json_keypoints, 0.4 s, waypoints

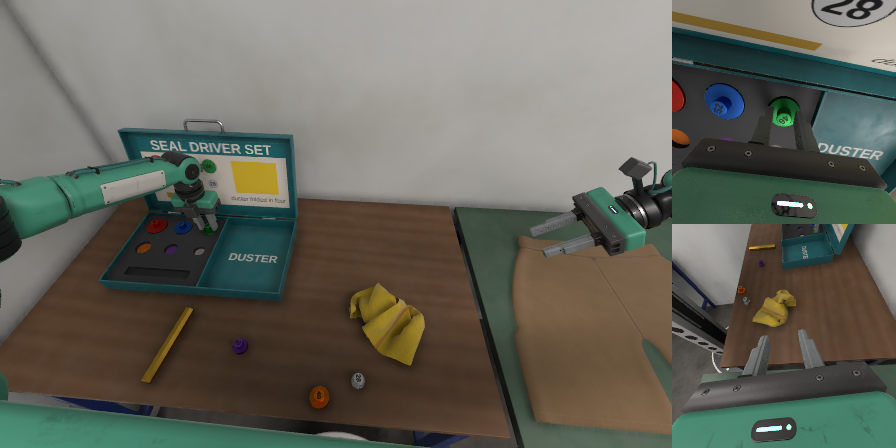R 516 -353 260, -8 82 -57, 100 9 0, 40. L 678 438 48, 0 0 -100, 1 -100 0, 29. Base. Head 5 47. Camera 135 7 682, 68 6 -74, 9 -100 0
{"right": {"points": [524.9, -450.6, 328.6, 485.7, -355.5, 259.7, 545.9, -349.9, 259.8]}, "left": {"points": [678.1, 438.0, 167.9, 678.3, 413.4, 47.9, 677.8, 462.1, 47.8]}, "base": [0.0, 0.0, 0.000], "head": [0.090, 0.822]}

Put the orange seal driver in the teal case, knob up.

{"right": {"points": [524.9, -450.5, 328.7, 485.7, -355.4, 259.8, 545.9, -349.7, 259.9]}, "left": {"points": [677.1, 437.5, 171.9, 677.3, 404.1, 51.9, 676.6, 470.7, 51.9]}, "base": [-0.1, 0.1, 0.000], "head": [0.091, 0.823]}
